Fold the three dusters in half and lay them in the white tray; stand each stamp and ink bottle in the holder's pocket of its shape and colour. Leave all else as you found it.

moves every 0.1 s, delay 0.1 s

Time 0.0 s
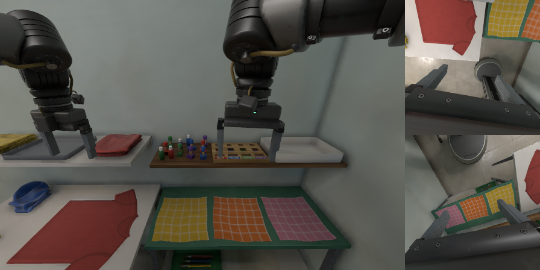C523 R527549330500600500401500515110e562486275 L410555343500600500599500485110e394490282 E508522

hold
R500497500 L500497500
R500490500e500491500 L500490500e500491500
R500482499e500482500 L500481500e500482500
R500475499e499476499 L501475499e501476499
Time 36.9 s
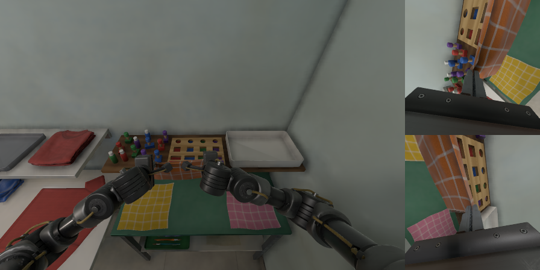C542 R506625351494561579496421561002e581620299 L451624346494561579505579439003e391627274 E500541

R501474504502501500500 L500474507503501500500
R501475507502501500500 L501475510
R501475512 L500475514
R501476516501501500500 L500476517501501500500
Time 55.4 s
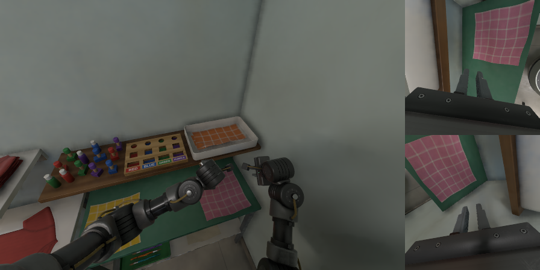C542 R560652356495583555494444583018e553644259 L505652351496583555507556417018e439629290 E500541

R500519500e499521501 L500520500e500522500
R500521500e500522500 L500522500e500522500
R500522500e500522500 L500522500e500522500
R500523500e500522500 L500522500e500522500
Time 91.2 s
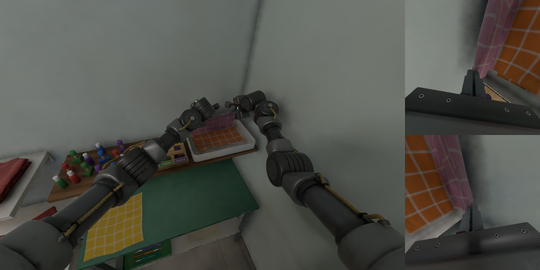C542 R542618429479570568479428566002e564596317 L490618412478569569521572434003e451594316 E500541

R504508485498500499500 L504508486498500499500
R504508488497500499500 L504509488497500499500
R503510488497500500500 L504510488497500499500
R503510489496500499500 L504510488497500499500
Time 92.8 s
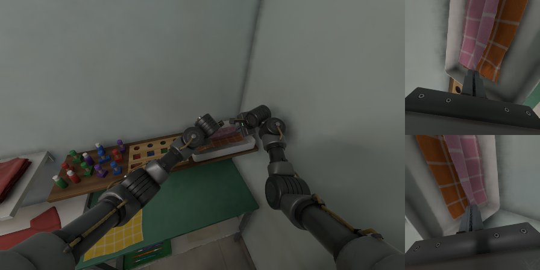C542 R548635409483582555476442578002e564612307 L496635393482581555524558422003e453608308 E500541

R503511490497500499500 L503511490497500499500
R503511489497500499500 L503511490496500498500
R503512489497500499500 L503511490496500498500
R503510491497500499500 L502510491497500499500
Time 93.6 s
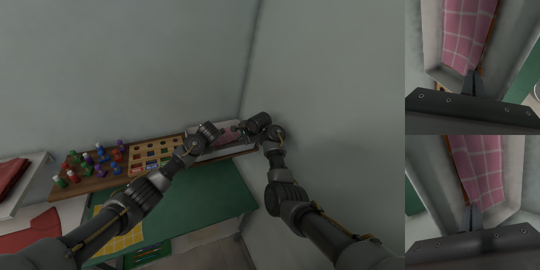C542 R551643402485587548474450583002e564616304 L498643385485586548526550418003e455613304 E500541

hold
hold
hold
hold
R500499500500500500516 L500500500500500500515
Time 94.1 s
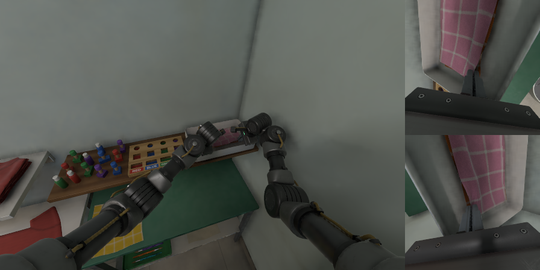C542 R551644401485587547474450583002e564617303 L498644385485587548526550417003e455613304 E500541

hold
R500500500
hold
hold
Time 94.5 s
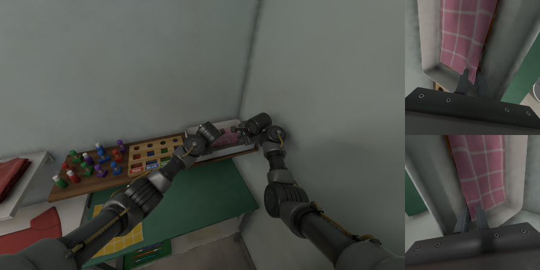C542 R551644401485587547474450583018e564617304 L498644385485587548526550417018e455613304 E500541

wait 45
R500499499 L500499499
R501494498501499500500 L501495497502500500500
R502488496503499501500 L501489494503500501500
R503481493506500502500 L502482491505500501500
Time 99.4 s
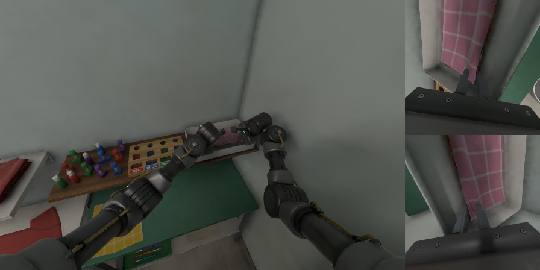C542 R551642401485586548474449582018e564617303 L499643384485586549526551418018e454614303 E500541

R503478490507500502500 L502478489507499502500
R504478488508500502500 L502478489508499502500
R503480488508500502500 L501480490508500502500
R503483487508502502500e488509488 L500482492508502502500
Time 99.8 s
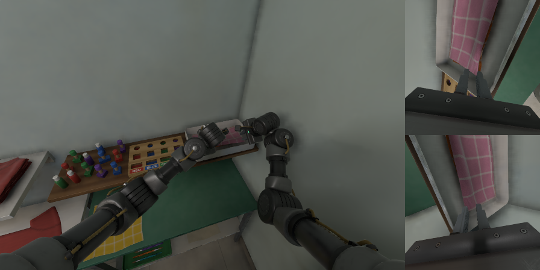C542 R552634397482580557476440576018e559620300 L499634380482580557525560424018e450614304 E500541

R501484486508503502500 L499484494508503502500
R499486484508505502500 L497486494508504503500
R498487483508506502500 L495488493508506503500
R497490482507506502500 L494490492507507502500
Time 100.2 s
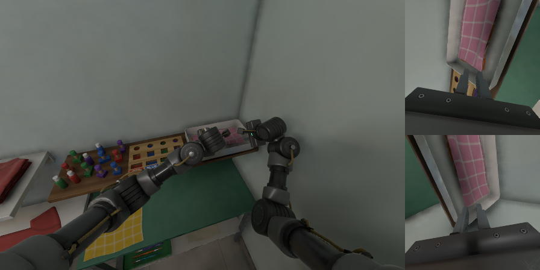C542 R553628391483572567481431570018e554625293 L499628377482572567519569430018e444613306 E500541

R497493481506506502500 L494493492506507501500
R496497480505506501500 L494496491505506501500
R496499478504507501500 L494499490504506501500
R495501477503506500500 L494501489503506500500
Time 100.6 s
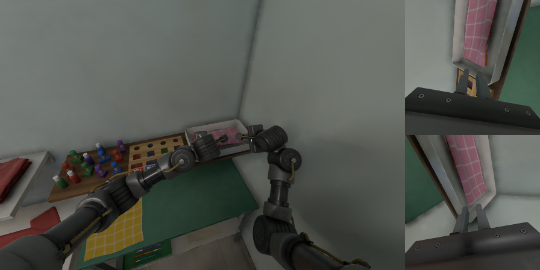C542 R551625383488566574489425565018e554633284 L496625374488566575511575435018e436614306 E500541

R494501476503506500500 L493502487502506500500
R493502476503506500500 L491502487502506500500
R492503476502506500500 L491502487502506500500e477504494
R492504476502505501500 L492504487502506500500
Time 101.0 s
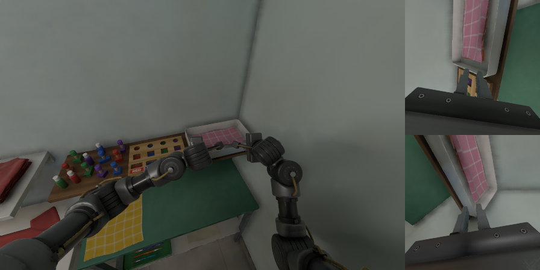C542 R549626373495563578495422563018e567639276 L493626369495563577505578437018e427616303 E500541

R492505476501505501500e535499494 L492504486501505500500
R493507476500504501500 L492506486500505501500
R493507478499504500500 L493507486499504501500
R493510478497504500500 L493510486497504500500
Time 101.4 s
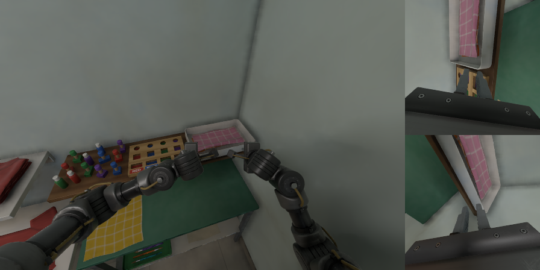C542 R546628362500562579500421562018e583638272 L490628363500562578500578438018e419618300 E500541

R494512479496503500500 L494512485496503500500
R493515479494503501500 L494515484495503500500
R494517479493503501500 L495516484494503501500
R494519478493503500500 L495519484493503501500
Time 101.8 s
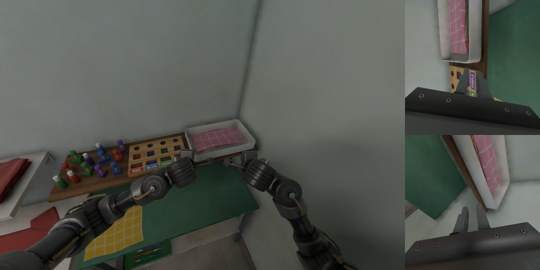C542 R543633354503567574504426567018e585639269 L487633356504567574497574433018e417624293 E500541

R495519479493503500500 L495519485493503500500
R496519480493503500500 L496519485494503500500
R496519481493502500500 L497519485494502500500
R496519481494502500500 L497519486494502501500
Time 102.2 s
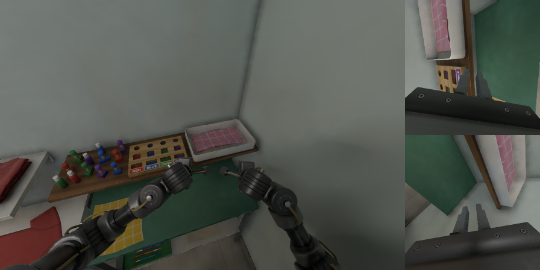C542 R541641345506574567507433574018e582642264 L486641350507574567493568427018e419633282 E500541

R496519481494502501500 L497519485494502501500
R497520482493502501500 L497520486493502501500
R497520483493502501500 L497520486493501501500
R497521483493502501500e493505484 L498521486493501501500
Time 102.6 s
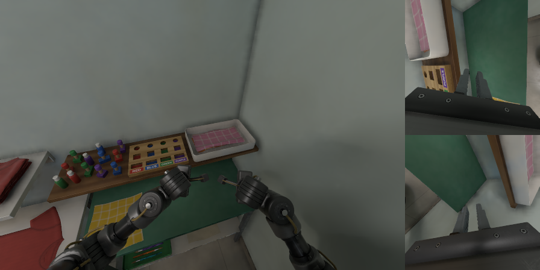C542 R540649337507580560510440579018e581644258 L484649344508580560490560421018e421639273 E500541

R498521483493501501500e493505484 L498521486494502501500
R498519485494501501500e495504486 L499519488494502501500
R499517488495501500500e497503489 L498516490495501501500
R499512492496501500500 L499512493496500501500
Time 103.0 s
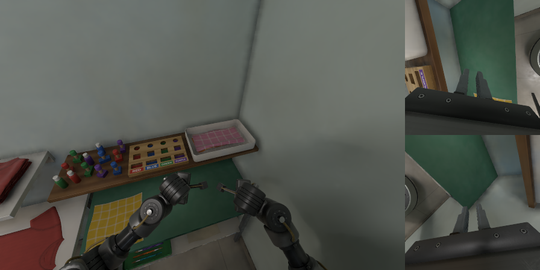C542 R539657331507585552512447584018e579646252 L484658339508585552488553416018e425643265 E500541

R500509495 L500509495
L500504498499500500500
R500501499499500500500
L500500500
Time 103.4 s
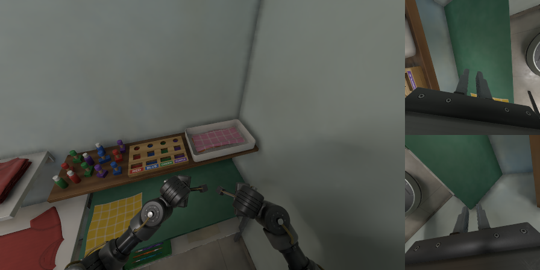C542 R539661329508586550512450586018e578647250 L483661337508587550487550414018e425644263 E500541

hold
hold
B500500502
B501500510
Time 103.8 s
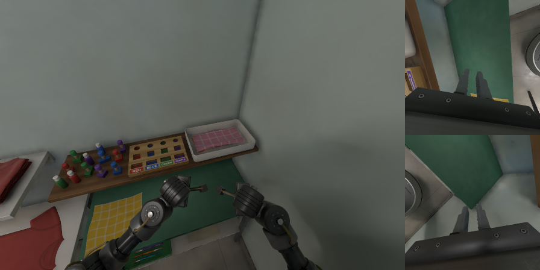C542 R539661329508587549512451586018e577647250 L483661337508587550487550414018e425644263 E500541

B503500522
R499500501 L498500500 B505500533
R498500501 B506500543
R498500501 B507500553
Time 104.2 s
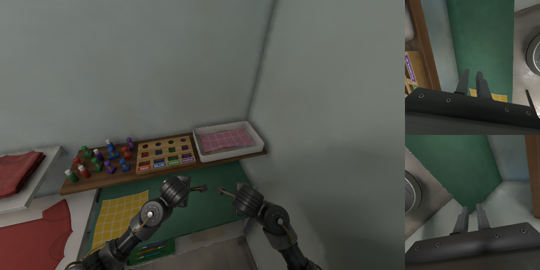C542 R538661329507587549512450586018e578647248 L483661337507586550487550414018e426644264 E500541

B508500561
B509501567
R499500500 B509501572
L499500500 B510501576
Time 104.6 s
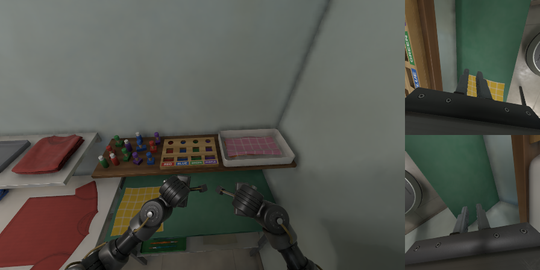C542 R538661329508587549512450586018e578647247 L483661337508587550487550414018e427644264 E500541

B510501578
B510501578
B510501577
B510501574
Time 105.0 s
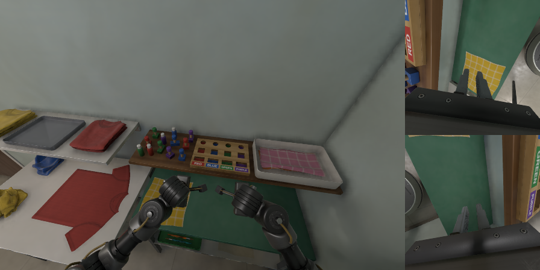C542 R538661329508587549512451586018e578647247 L483661337508587549488550414018e427644263 E500541

B509501569
B508501563
B507501557
B506501547
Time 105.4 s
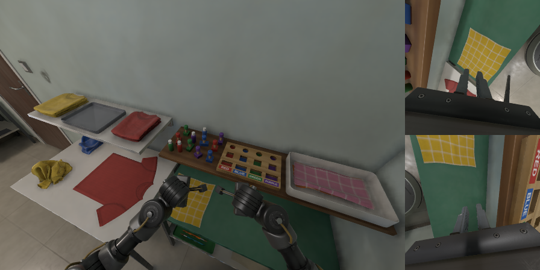C542 R538661329508587549512451586018e578647248 L483661337508587549488550414018e426644263 E500541

B505501537
R501500499 B504500527
R502500499 L502500500 B502500517
hold
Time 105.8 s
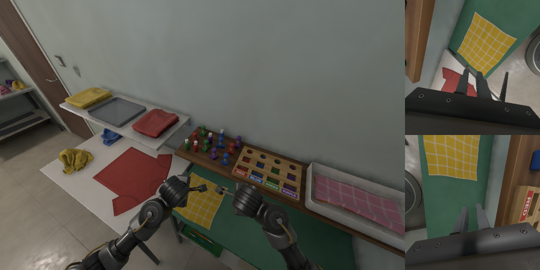C542 R538661329508587549512451586018e578647249 L483661337508587550488550414018e426644262 E500541

L502499499
L501499499
hold
hold
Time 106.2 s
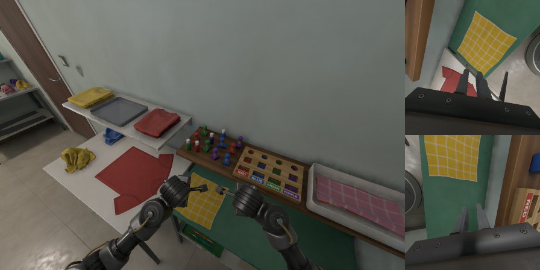C542 R538661329508587549512450586018e577647250 L483661337508587550487550414018e425644263 E500541

hold
R500502500 L500502500
R500506500e500506500 L500506499e500506500
R500512500e499513500 L500512499e500513500
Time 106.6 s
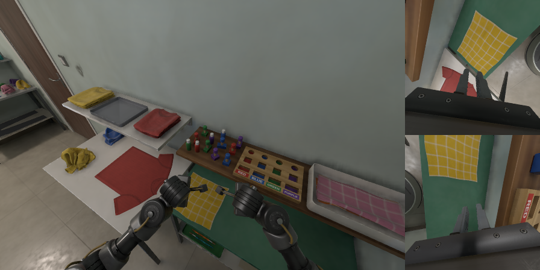C542 R538661329508587549512450586018e578647250 L483661337508587550488550414018e425644263 E500541

R500518500e499519500 L500518500e500519500
R500523500e502521500 L500523501e500521500
R500527500e505521500 L500527500e498522499
R500525500e503521500 L500525500e499522499
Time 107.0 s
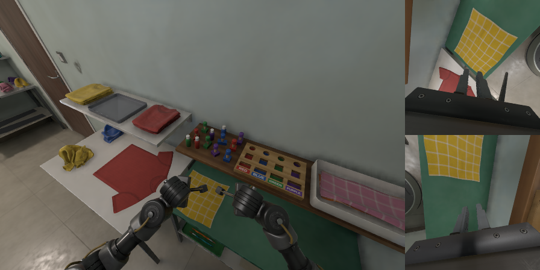C542 R538662329508587549512451586018e578646250 L483662337508587550488550414018e425643262 E500541

R500522500e501521500 L500522500e500522500
R500521500e499522500 L500521500e500522500
R500522500e500522500 L500521500e500522500
R500523499e500522500 L500522500e500522500
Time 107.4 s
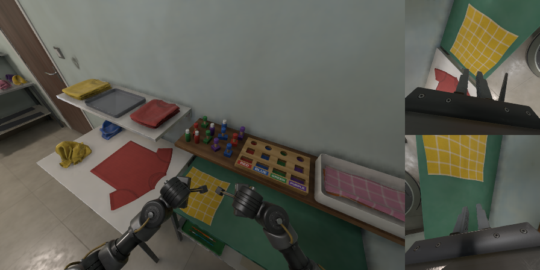C542 R538662329508587549512450586018e579646250 L483663337508587550487550414018e425643262 E500541

R500520500e499522500 L500520500e500521500
R500520500e499521500 L500520500e500521500
R500521500e500521500 L500521500e500521500
R500521500e500521500 L500521500e500521500
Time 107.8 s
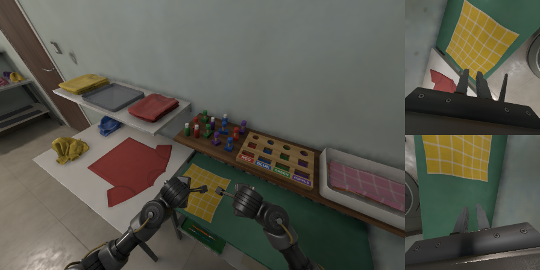C542 R538662329508587549512450586018e579646250 L483662337508587550487550414018e425643262 E500541

R500520500e499521500 L500520500e500521500
R500520500e499521500 L500520500e500521500
R500520499e500521500 L500520500e500521500
R500521499e500522500 L500521499e500522500
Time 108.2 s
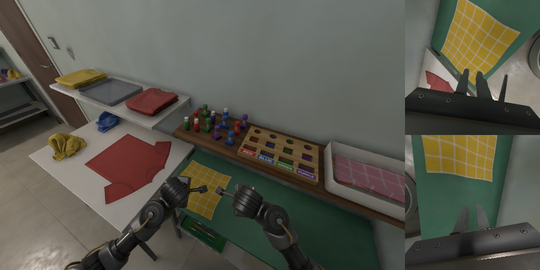C542 R538662329508587549512450586018e579646250 L483662337508587550487550414018e425643262 E500541

R500522500e500522500 L500522500e500522500
R500520500e499522500 L500521500e501522500
R500517500e495523500 L500517500e502522501
R500511500e494518500 L500510500e502517501
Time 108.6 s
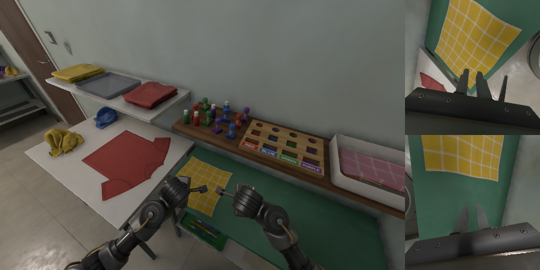C542 R539662329508587549512450586018e579646250 L483662337508587550488550414018e425643262 E500541

L500505500
hold
hold
R500501500
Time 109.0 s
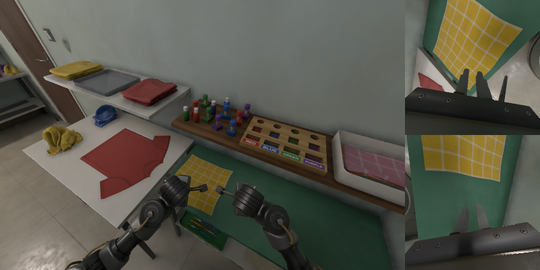C542 R538660329508587549512450586018e577647250 L483661337508586550488550414018e426644263 E500541

hold
hold
R497501502500501500532 L497501502500501500532
R494502504 L494502506499501500500
R490503506499502500500 L491503510498502500500
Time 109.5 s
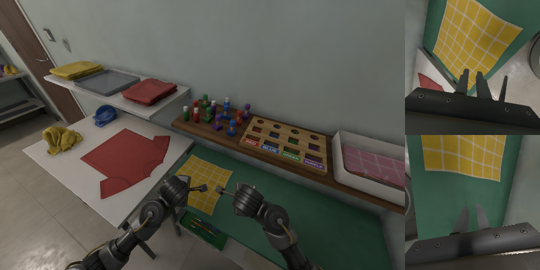C542 R538661329508587549513450586018e577647250 L483661337508586550487550414021e426644262 E500541

R488505507498502500500 L490504512498502500500
R487505509497503501500 L489504514498503501500
R488505509497503501500 L488505514498503501500
R488505508497503501500 L489505514498503501500
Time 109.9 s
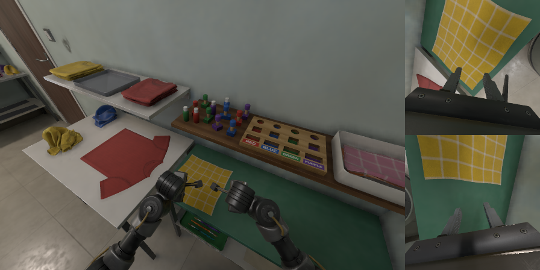C542 R533663332509588546516453587050e574646255 L479662342509588547484547413050e432645259 E500541

R489506507497503501500 L490506514497503501500
R490506508497503501500 L491506514497503501500
R490506508497503501500 L492506514497503501500
R490506508497503501500e493497511 L492506514496503501500
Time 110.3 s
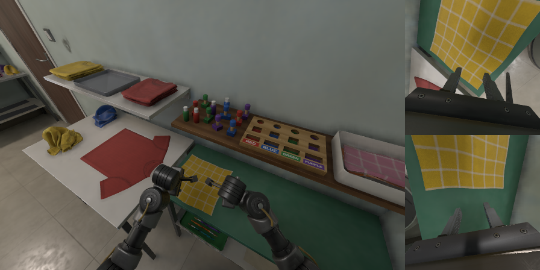C542 R529665336510590542520457588050e570645260 L475665348510590542480544412050e440645259 E500541

R491506508496503501500e494497511 L493506514496503501500
R493507507496504501500e493497509 L494507514496503502500
R493506507496504502500e491497508 L495506514496503502500
R493507507495504502500e491497507 L495507514495503502500
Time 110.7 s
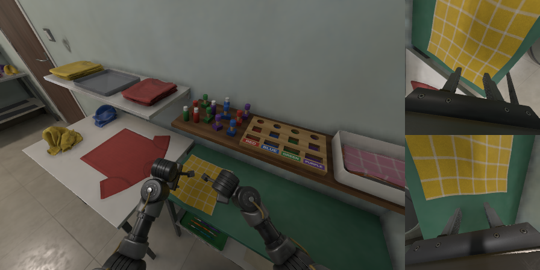C542 R525667339511592537525462589050e567644265 L472667354511592537475538411050e445643264 E500541

R494508507495504502500 L497507514495504502500
R495508507495504502500 L497508514495504502500
R495509507494504502500 L497509514494504502500
R496509507493504502500 L498509515493504502500
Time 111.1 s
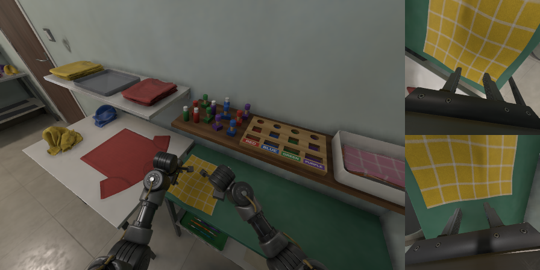C542 R523671342510595529531469590050e562642268 L470671360510595529469531410050e448640271 E500541

R496509508493504503500 L499509515493504503500
R496509508493504503500 L500509515493504503500
R497509507493504503500 L500509515493504503500
R497509507494504503500 L500508515494504503500
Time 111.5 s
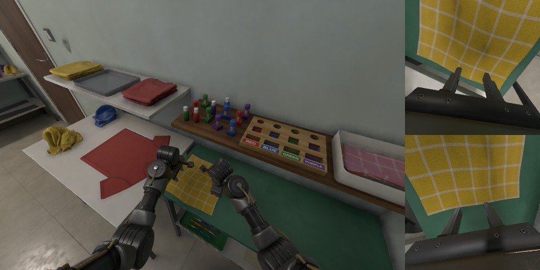C542 R521675345508598519538480590050e556640271 L470675366508598519463520409050e449634281 E500541

R498508507494504503500 L500508514494504503500
R498508508493504503500 L502508516493505503500
R499508509493504503500 L504507517493505504500
R500508509493504504500 L504507516493504504500
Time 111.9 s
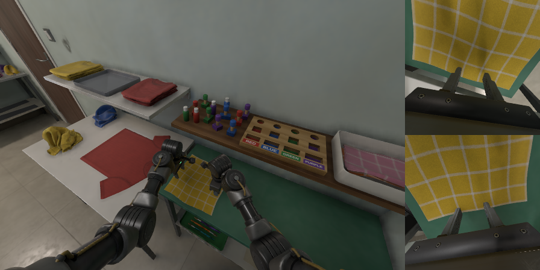C542 R520678348504600508543491590050e550638275 L470678372504600508456510411050e450626292 E500541

R501508507494504503500 L503508513494503503500
R500508504497502502500 L502508507
R500509501 L501509502
R500508499500500500500 L500508499500500500500
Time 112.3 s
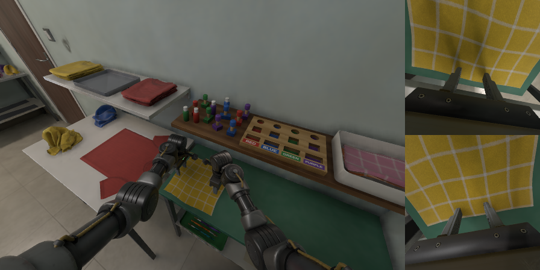C542 R520682351500600500548500588050e547635279 L471682378500600500452500412050e452615303 E500541

R500506499 L500506500
hold
hold
R500503500500500500497 L500503500500500500497
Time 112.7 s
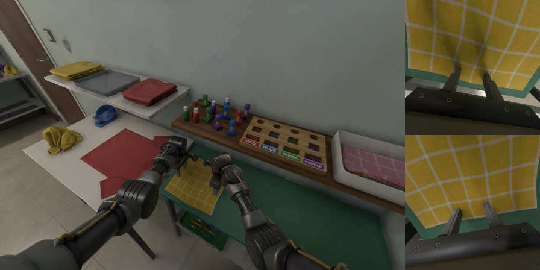C542 R520684352500600500548500588050e547635280 L471684378500600500452500412050e452614305 E500541

hold
hold
L500503500500500500497
hold
